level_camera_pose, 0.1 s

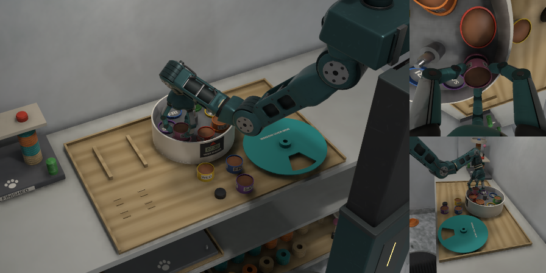R -71 1216 1397, -6 99 -12, -44 -13 -89, 50, tips 0 -33 152, 28 16 152, -29 17 152. Base. Camera 1333, 0 67 74, 100 0 0
R482804599494599488456487411050t500500500i500500500m500500500 B500500500

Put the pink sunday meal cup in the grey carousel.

R483806599496599489456489411035t500510497i487493496m514492495
